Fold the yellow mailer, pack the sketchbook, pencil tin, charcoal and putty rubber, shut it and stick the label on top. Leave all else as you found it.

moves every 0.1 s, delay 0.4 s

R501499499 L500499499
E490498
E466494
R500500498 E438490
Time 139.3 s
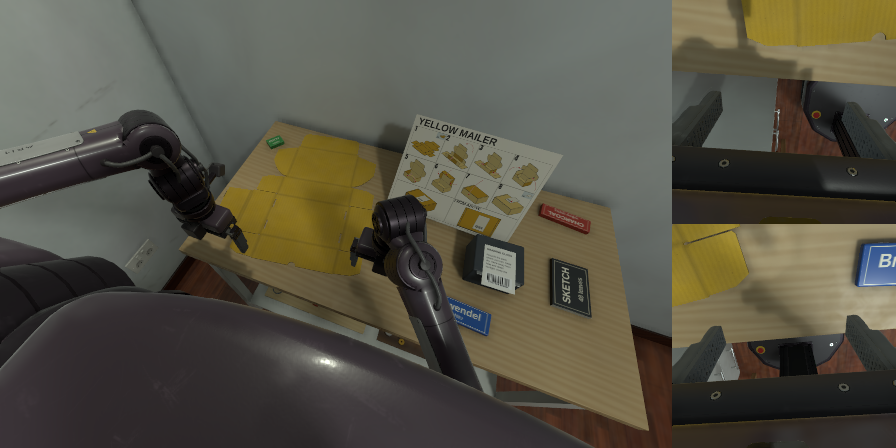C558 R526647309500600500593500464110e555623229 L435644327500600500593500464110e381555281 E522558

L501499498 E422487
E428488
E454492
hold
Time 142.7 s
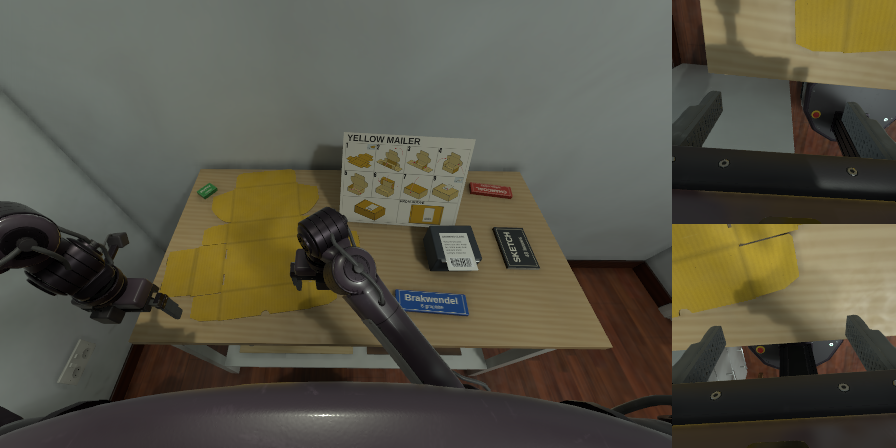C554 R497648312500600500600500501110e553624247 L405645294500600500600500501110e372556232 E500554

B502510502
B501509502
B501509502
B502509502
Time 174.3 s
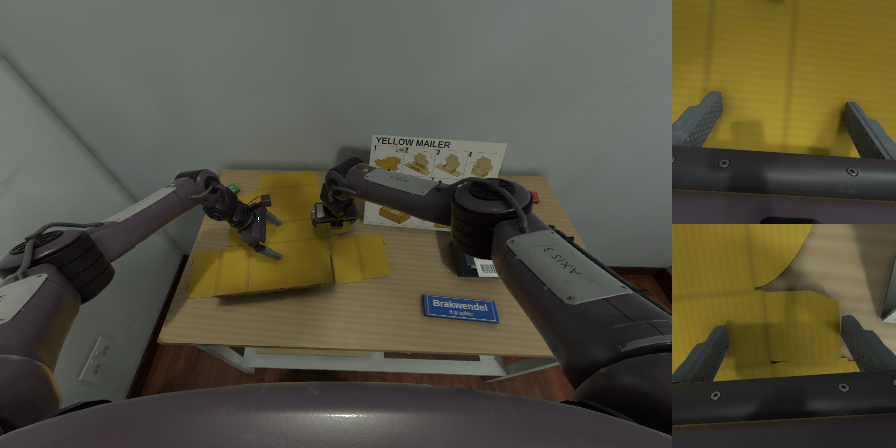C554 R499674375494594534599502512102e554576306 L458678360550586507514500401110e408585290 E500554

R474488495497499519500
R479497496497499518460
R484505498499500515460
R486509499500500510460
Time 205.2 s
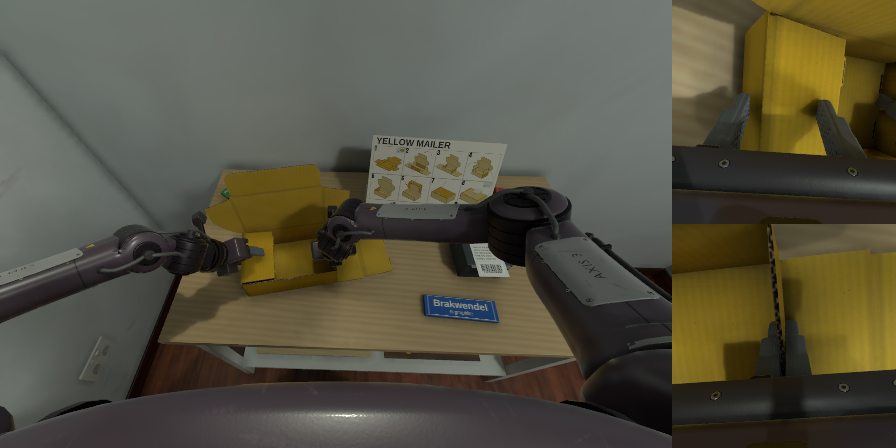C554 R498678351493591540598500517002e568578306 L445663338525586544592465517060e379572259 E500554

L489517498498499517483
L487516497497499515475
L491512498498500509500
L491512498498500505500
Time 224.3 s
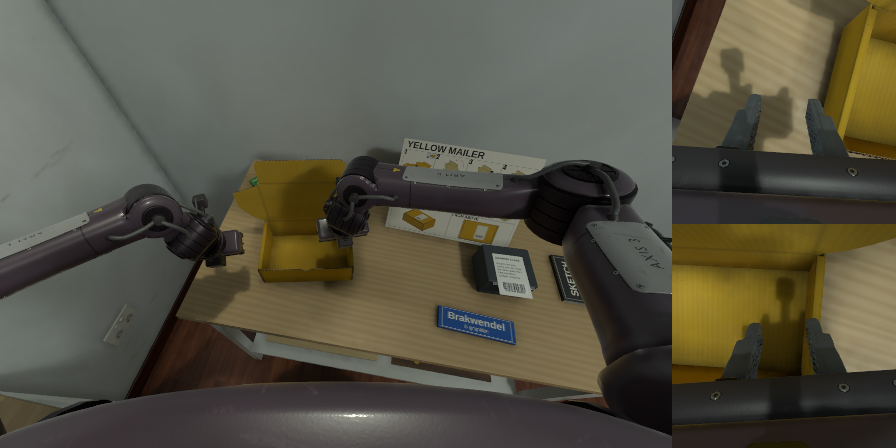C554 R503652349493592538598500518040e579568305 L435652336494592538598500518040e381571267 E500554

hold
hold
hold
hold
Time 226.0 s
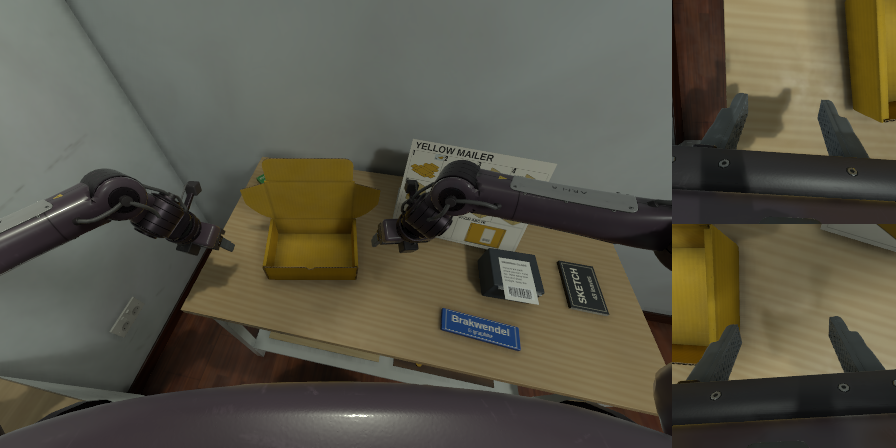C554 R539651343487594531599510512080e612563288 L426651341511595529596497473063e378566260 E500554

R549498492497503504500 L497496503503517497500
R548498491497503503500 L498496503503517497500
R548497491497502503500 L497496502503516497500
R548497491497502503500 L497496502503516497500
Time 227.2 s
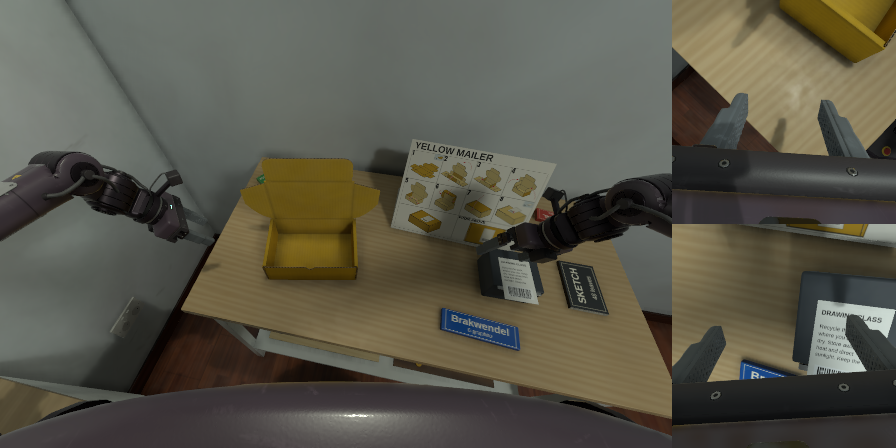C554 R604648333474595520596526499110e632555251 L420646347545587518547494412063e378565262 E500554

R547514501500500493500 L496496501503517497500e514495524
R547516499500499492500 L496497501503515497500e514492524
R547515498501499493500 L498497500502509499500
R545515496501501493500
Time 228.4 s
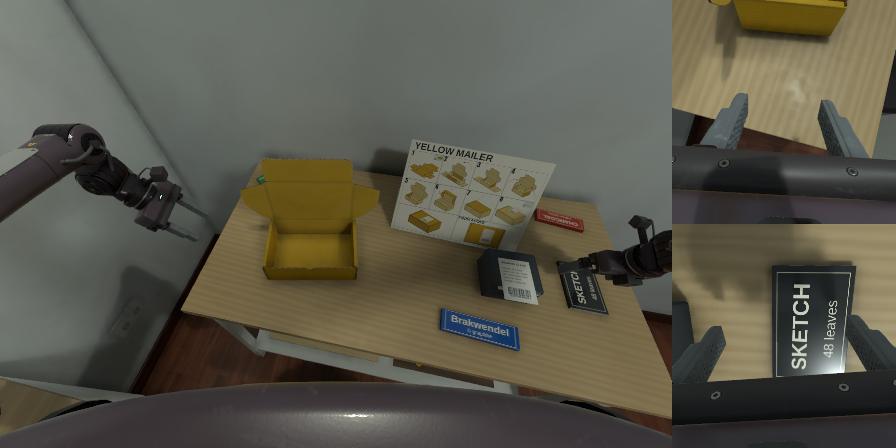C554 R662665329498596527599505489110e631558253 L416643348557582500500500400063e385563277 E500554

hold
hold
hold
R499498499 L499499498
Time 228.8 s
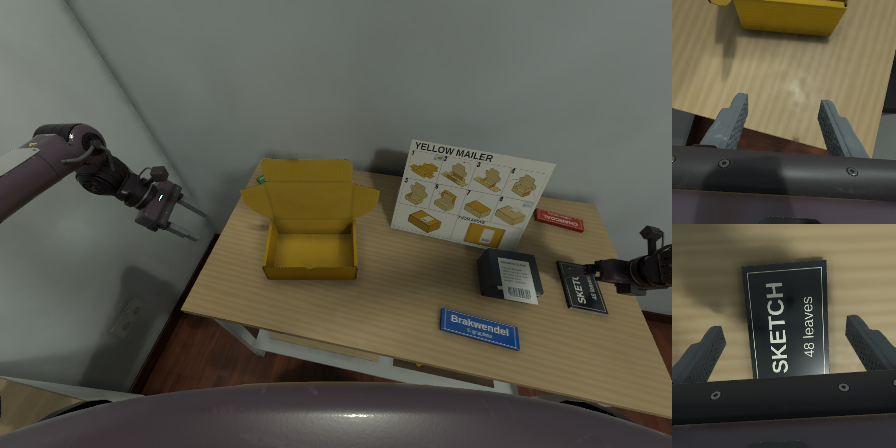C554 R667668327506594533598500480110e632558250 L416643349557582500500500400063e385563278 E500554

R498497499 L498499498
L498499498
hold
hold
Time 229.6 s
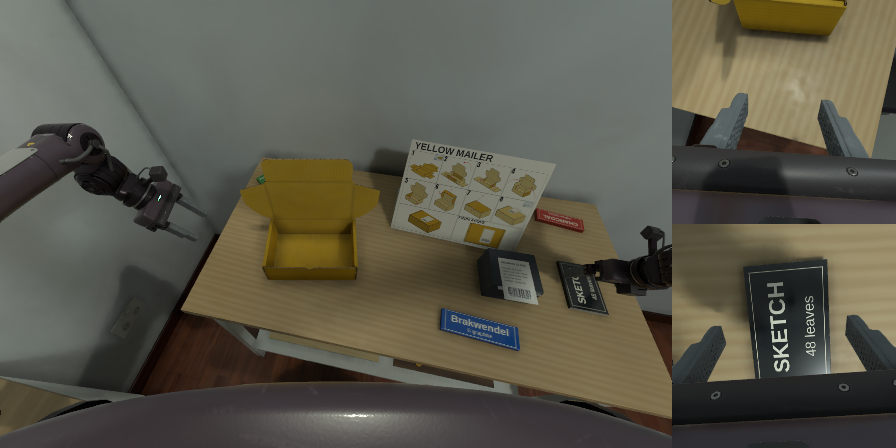C554 R667667327506594534598500480110e632558249 L416643348557582500500500400063e385563277 E500554

R500517499
R499513499
R500509498500501499500
hold
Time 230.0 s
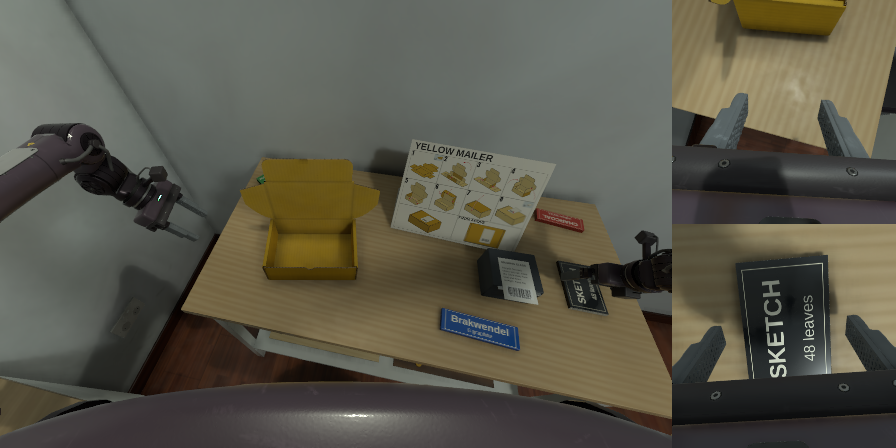C554 R668672327506594534598501480110e631560252 L416643348557582500500500400063e385563277 E500554

R499500499
hold
R499499499500500500468
hold
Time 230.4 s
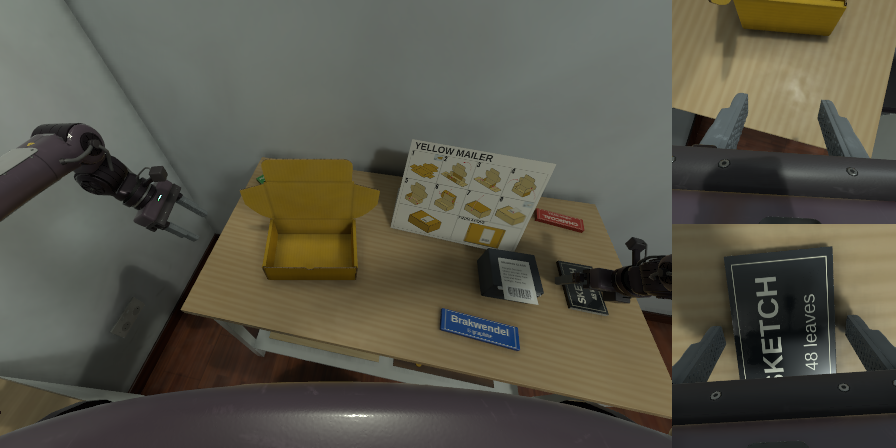C554 R668679327507594533598500479110e630564255 L416643348557582500500500400063e385563277 E500554

hold
hold
hold
hold
hold
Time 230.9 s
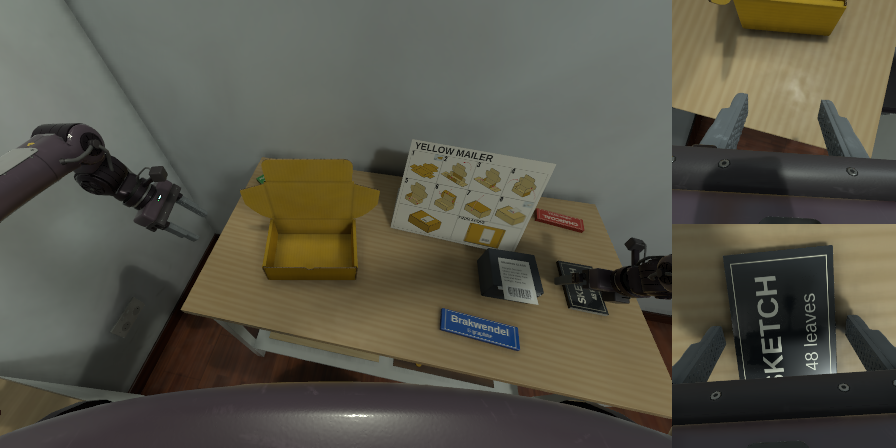C554 R668679327507594533598500479106e630564255 L416643348557582500500500400063e385563277 E500554

hold
R499494499
R498487500
R491475501498499501500
R481465502496497503500
R470464504494496505500
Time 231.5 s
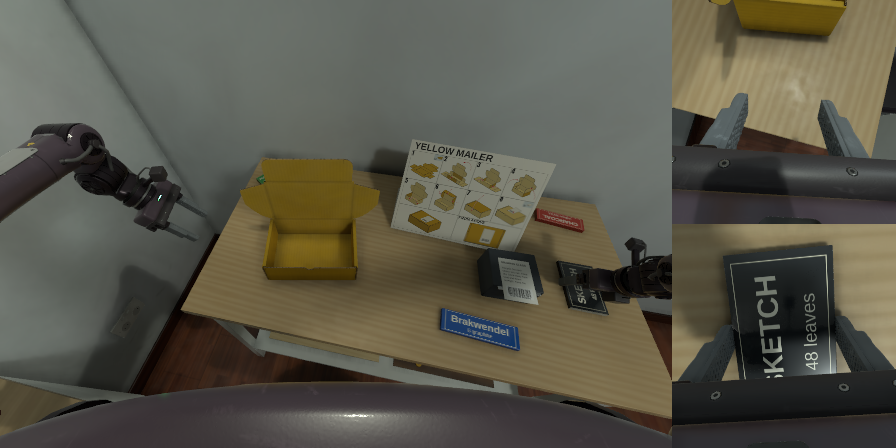C554 R668679327507594533598500479089e630564255 L416643348557582500500500400063e385563277 E500554

R461469505492496506500
R457472506490495507500
R456472507490495507500
R456472507490495507500e496495520
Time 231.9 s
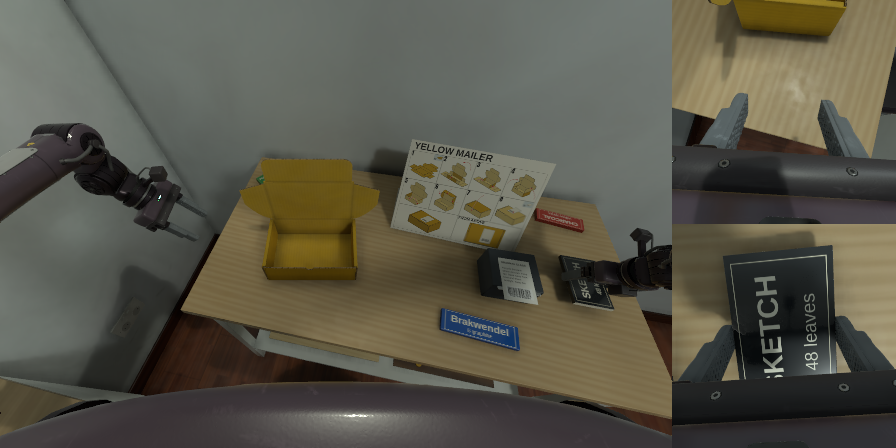C554 R664669327505595531598501481089e631559251 L416643348557582500500500400063e385563277 E500554

R455472505490494507500
R455474504491494506500
R454479502493492505500
R453486500497488504500
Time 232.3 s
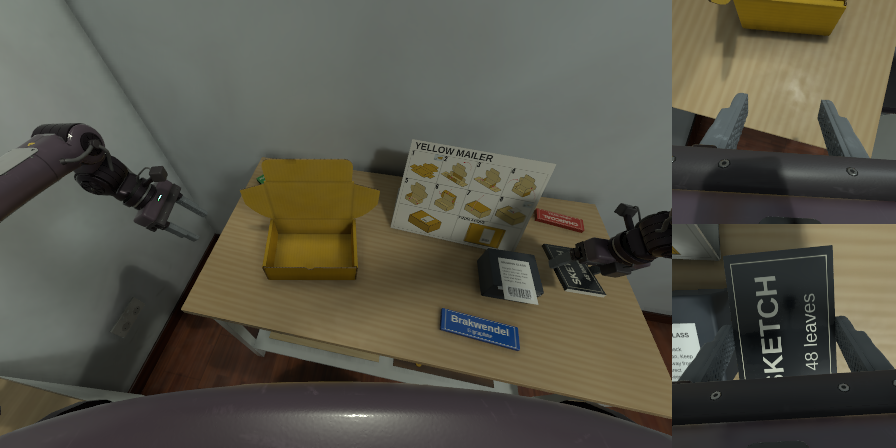C554 R646656330494598518599508487089e631556252 L416643348557582500500500400063e385563277 E500554

R452492498501484503500
R451496496503483502500
R452498496504482501500
R452498496504482501500
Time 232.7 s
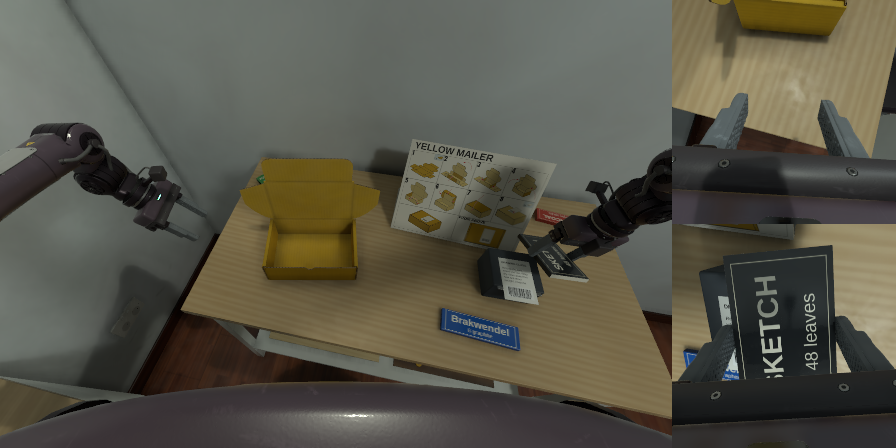C554 R629646332485599505599515494089e630554259 L416643348557582500500500400063e385563277 E500554

R452498496503483502500
R452498496503483502500
R452497495503482501500e494500516
R452497495503482501500e493499517
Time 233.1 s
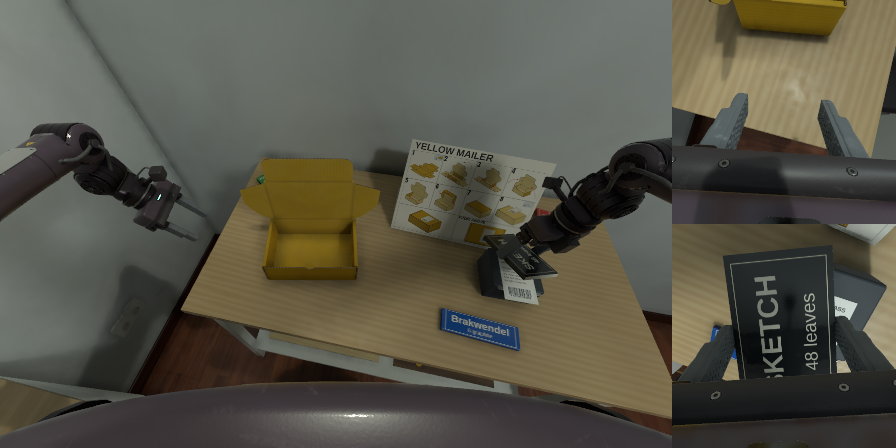C554 R606644331481598502596518522089e630554259 L416643348557582500500500400063e385563277 E500554

R453498495504483502500e492501520
R453498495504483502500
R453497496503483501500
R453499497503483501500
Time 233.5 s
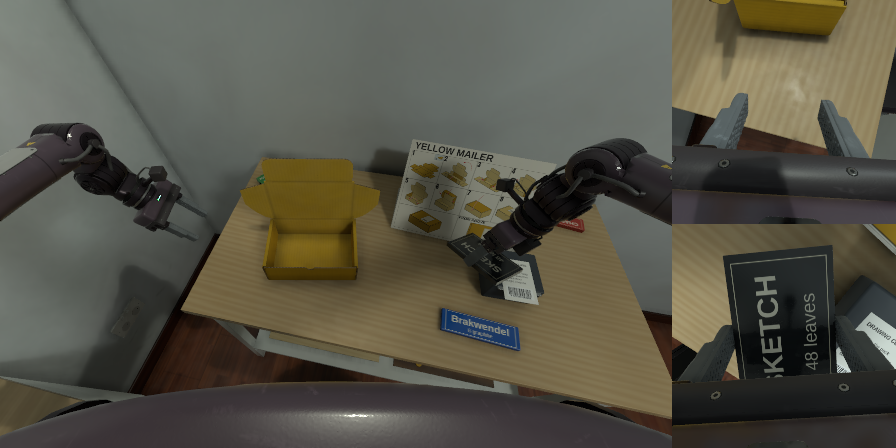C554 R587643329479598502588518545089e628555263 L416643348557582500500500400063e385562277 E500554

R453501500503483502500
R453502505504485502500
R454504510504487502500
R454506513504487502500e470506533
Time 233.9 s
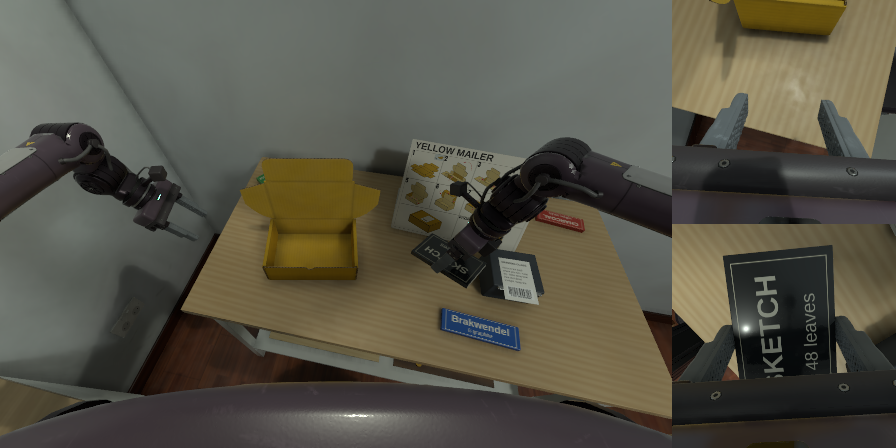C554 R566642328477597501572516568089e624555272 L416643348557582500500500400063e385563277 E500554

R453506515504488502500e468503532
R454506515505488503500
R454507514504487503500
R454507514504488502500
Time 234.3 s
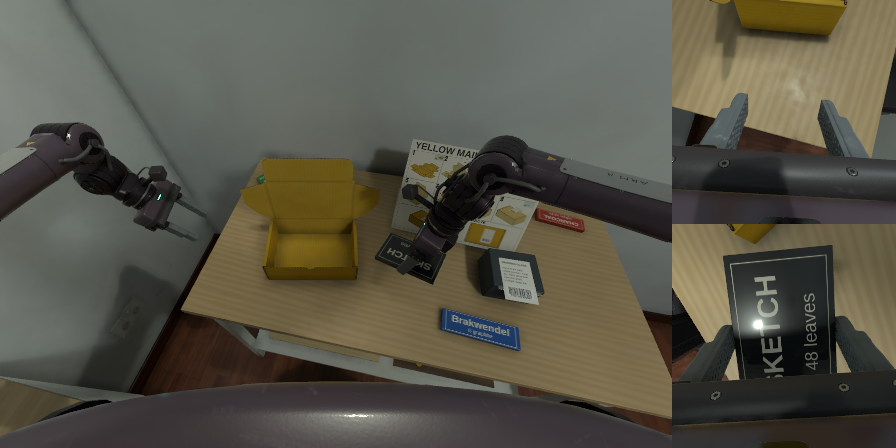C554 R542644330475597500551514585089e615559284 L416643348557582500500500400063e386563277 E500554

R455506515505488502500
R455506515505488502500
R455507514504488502500e456503517
R456508513504488503500e456503514
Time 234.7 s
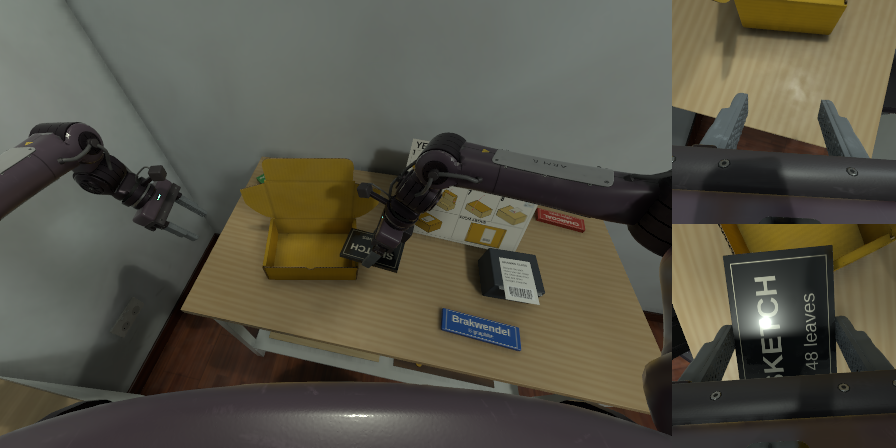C554 R521647336471596500532510594089e601561297 L416643348557582500500500400063e386562276 E500554

R459510513504488503500e457503510
R470520510503491502500
R480529507502495501500
R492539502
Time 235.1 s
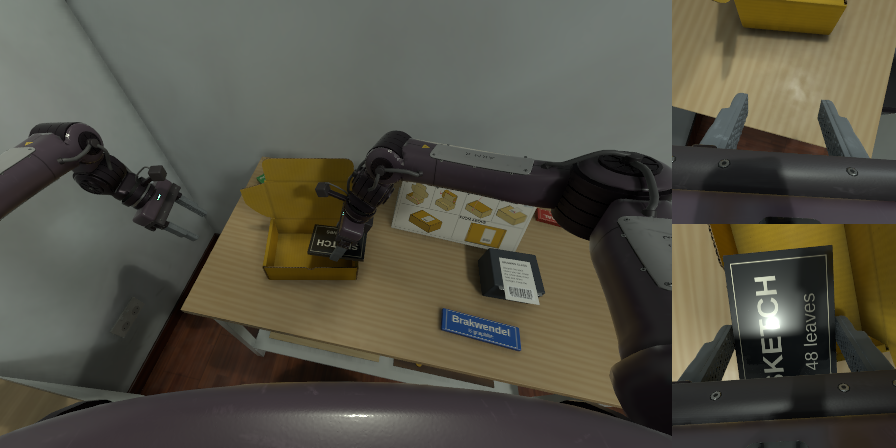C554 R500651343468595500513505599089e582564305 L416643348557582500500500400063e386562276 E500554

R499542499
R502533499
R502520499501500500500
R502511498
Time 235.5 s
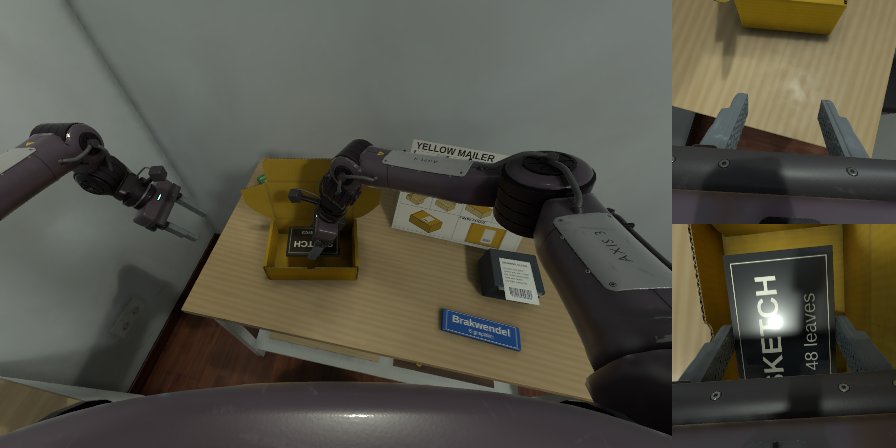C554 R485660348466594499499501600089e566567308 L417643348557582500500500400063e386563276 E500554

R502507498501500500510
R502503499
hold
hold
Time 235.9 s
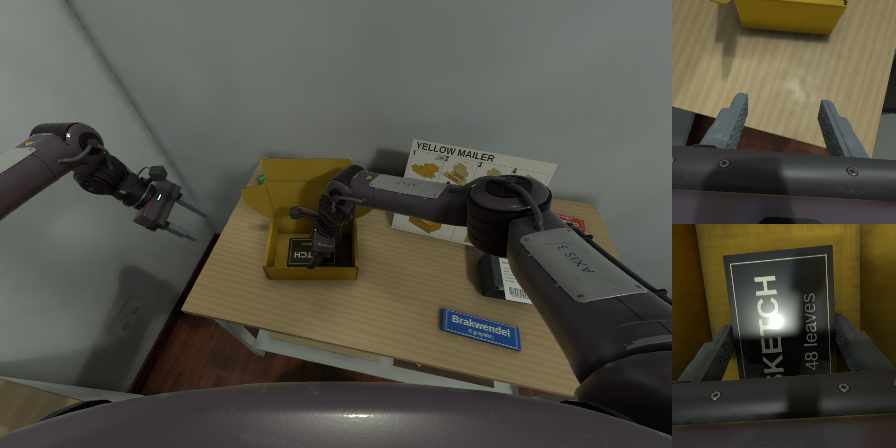C554 R484674348466594499499501600089e560575306 L417643348557582500500500400063e386562276 E500554

hold
hold
hold
hold
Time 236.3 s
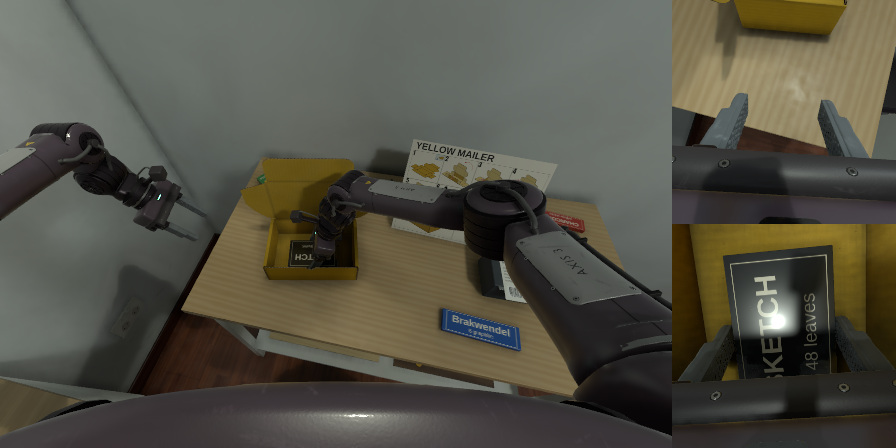C554 R484677348466594500499500600089e559577306 L417643348557582500500500400063e386563276 E500554

hold
hold
R503500498
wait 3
R501477499
R502455499
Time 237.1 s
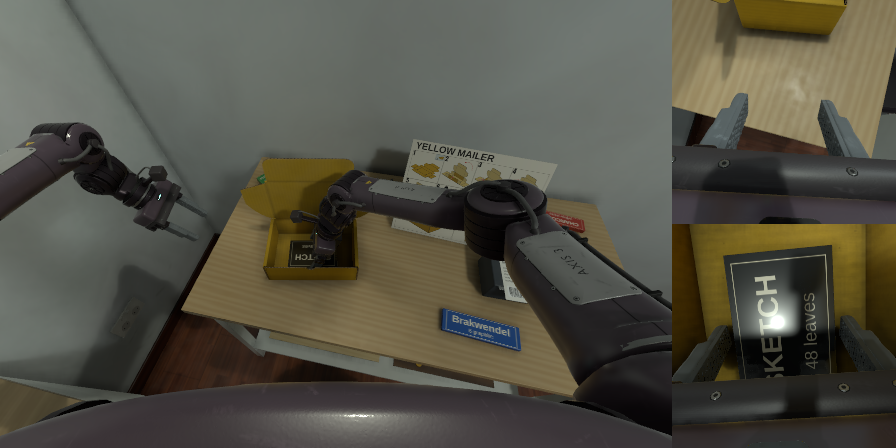C554 R484677348466594500499500600099e560577306 L417643348557582500500500400063e386563276 E500554

R505450498e516474507
R510457495499500500489e517476504
R522468490
R534480486500500500500
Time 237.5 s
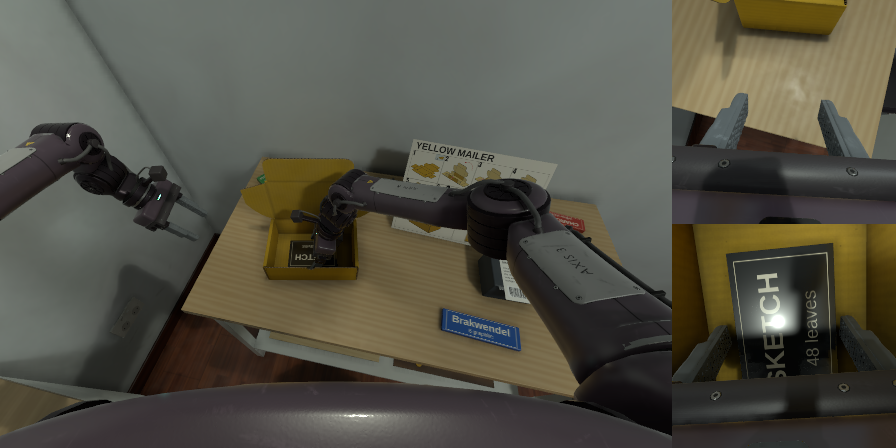C554 R485677348466594500499500600099e562575306 L417643348557582500500500400063e386563276 E500554

R543489483
R547494481
R548499479499502499500
R547503477499505497500e536495482
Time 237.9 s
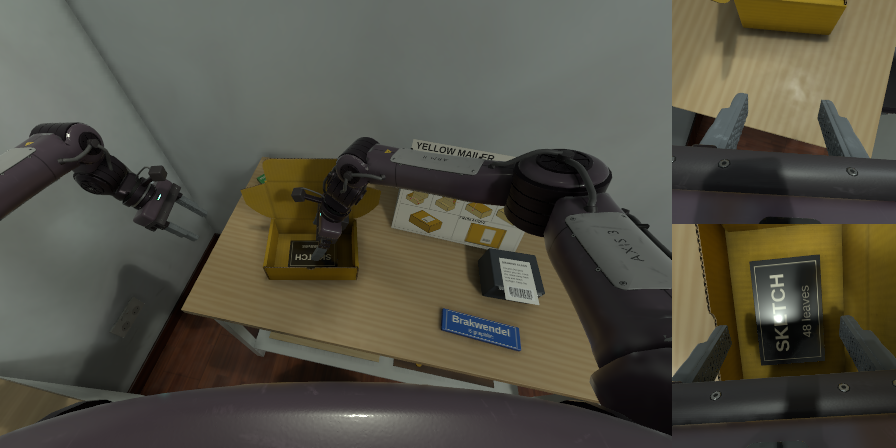C554 R488656347466594500499500600099e573565308 L417643348557582500500500400063e386563276 E500554

R546507476499506495500
R545508476499506495500
R546509475499507496500
R546509475499507496500
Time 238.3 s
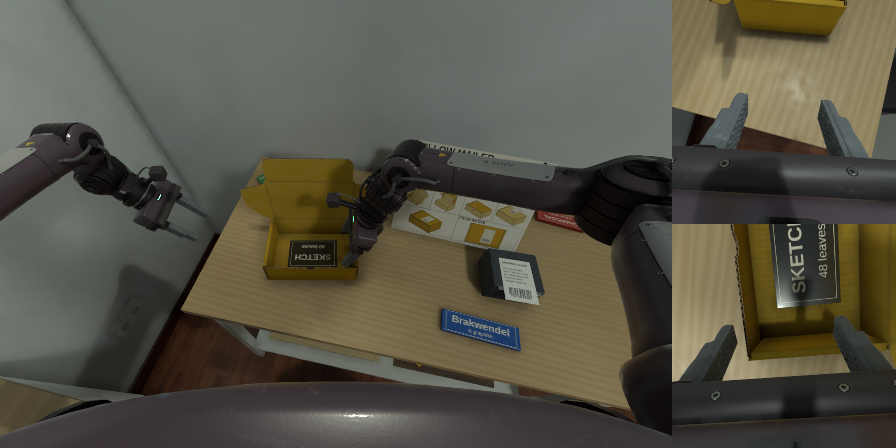C554 R507652340466594500500499600088e593563301 L416643348557582500500500400063e386563276 E500554

R547509475499507495500
R546508475499507495500e524495473
R546508475499506496500e523494471
R546508475499505496500e522494469
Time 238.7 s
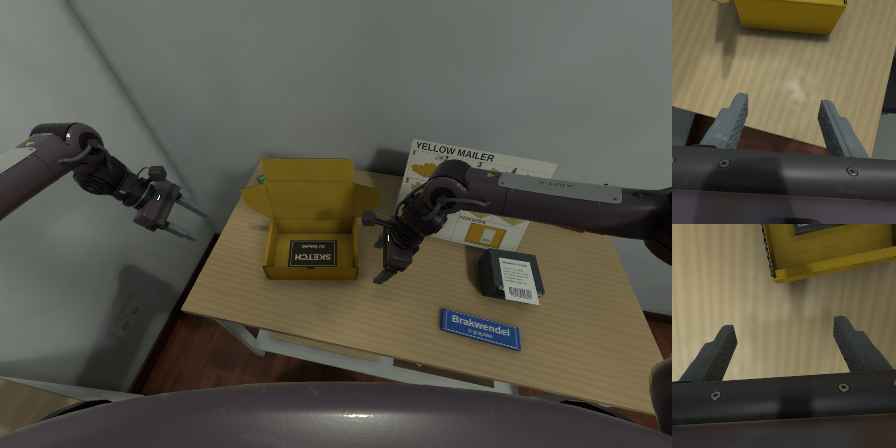C554 R527655330472596502509500600088e609562291 L416643348557582500500500400063e386563277 E500554

R545509475500504497500
R544509476
R545510474
R544509475
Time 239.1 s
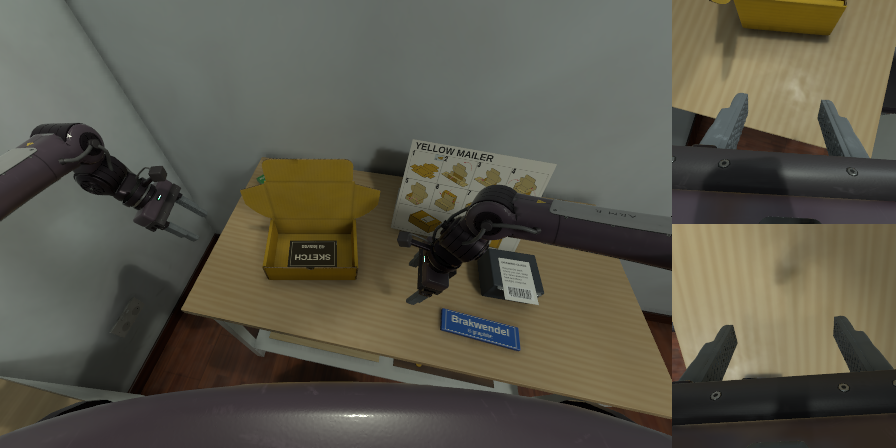C554 R551660318480598504521500598088e620560277 L416643348557582500500500400063e386563277 E500554

R544509475
R541508476500501499500
R525505485
hold
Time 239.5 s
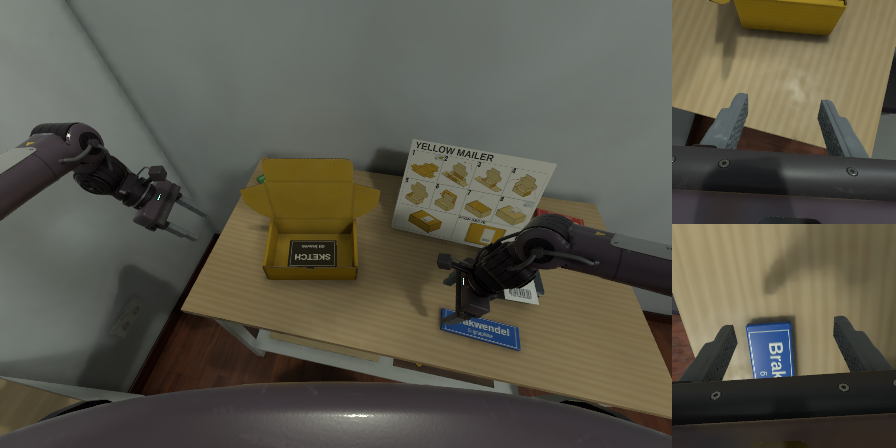C554 R571664307483598505525500597088e629558260 L416643348557582500500500400063e385563277 E500554

hold
hold
R500499500
hold
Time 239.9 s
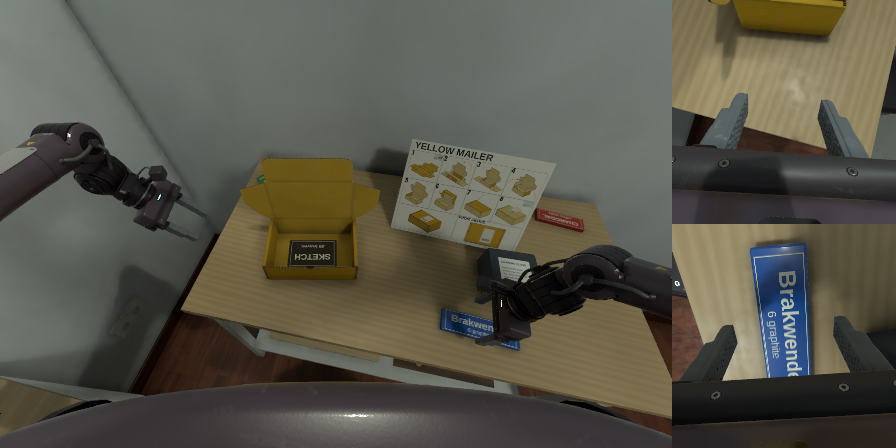C554 R587667299483598505526500597088e633555246 L416643349557582500500500400063e385563278 E500554

hold
L501499498
hold
R499500500
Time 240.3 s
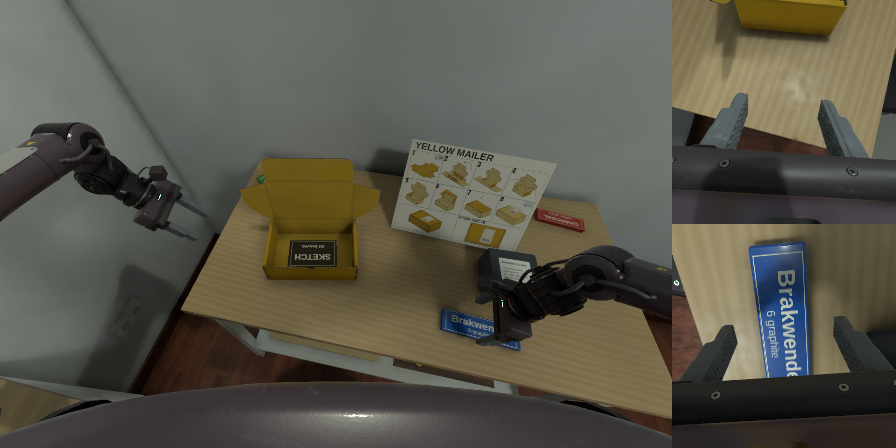C554 R587667299484599505526500597088e633555245 L416643348557582500500500400063e386563277 E500554

hold
R500499499
R501505498500500500492
R501514498
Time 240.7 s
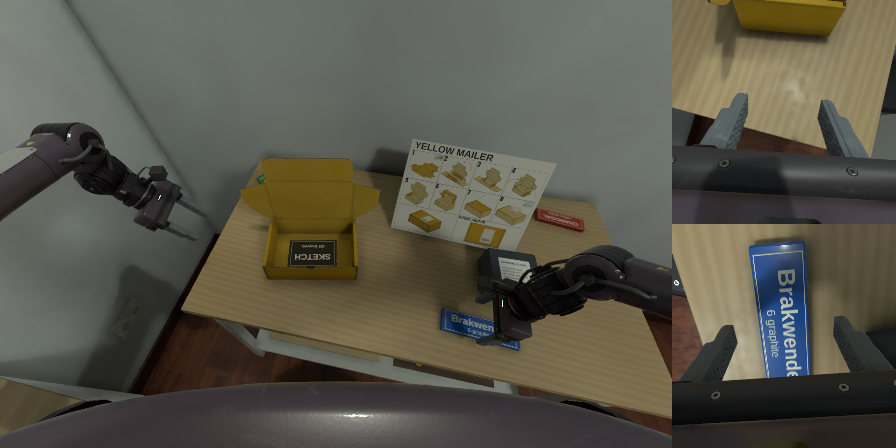C554 R587667299484599505526500597088e633555246 L416643348557582500500500400063e385563277 E500554

R500520499
R500520500
R501516499
R500511499
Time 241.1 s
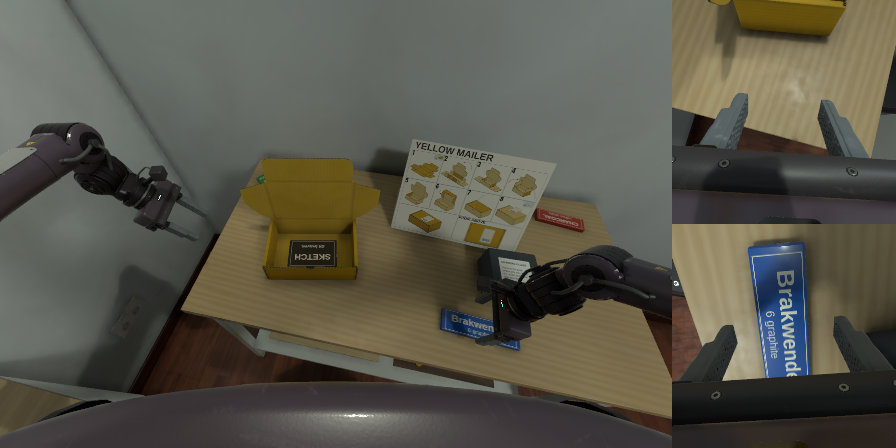C554 R587668299484599505526500597088e633555246 L416643348557582500500500400063e385563277 E500554

R500506498
R500502499
hold
hold
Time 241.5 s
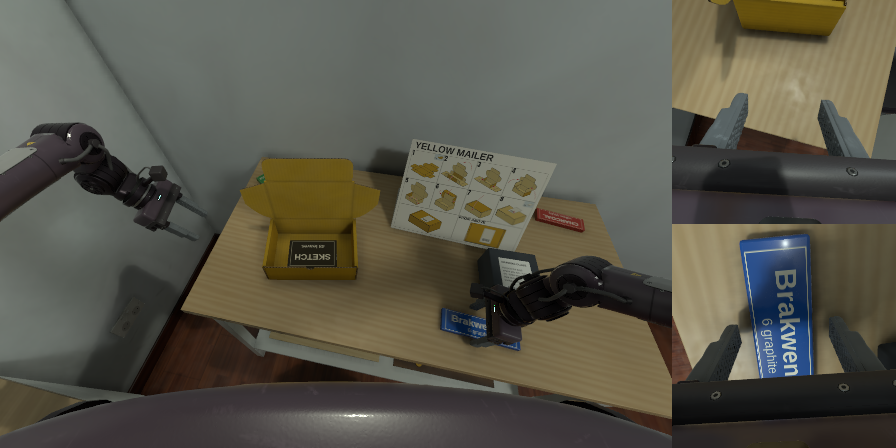C554 R587677299483599504526500597080e632558251 L416643348557582500500500400063e385563277 E500554

R500499499500500500464
hold
hold
hold
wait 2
